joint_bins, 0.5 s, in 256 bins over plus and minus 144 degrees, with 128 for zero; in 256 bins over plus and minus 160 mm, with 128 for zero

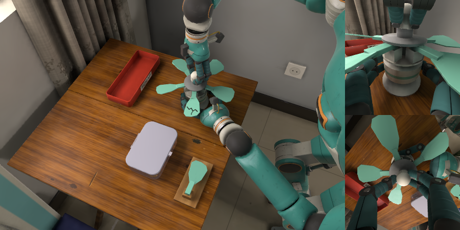R joints 101 69 -56 117 90 -96 -53, 477 -175 763, 1 1 -100, -55 83 1, 21, tips 0 -19 145, 12 19 146, -12 20 146. L joints 40 6 -33 106 -151 28 -113, 474 -169 678, 54 -83 -13, -84 -55 0, 69, tips 0 44 145, 12 -42 146, -12 -42 147. Torso joints 281. Base. Camera 460 446 1451, 9 -56 -82, -99 -9 -4

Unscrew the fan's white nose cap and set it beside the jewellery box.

128 128 128 128 128 128 72 11 128 128 128 128 128 128 128 128 128 128 128 128 128 128 128 128 109 128 128 128 128 128 128 128 128 128 129 128 128 128
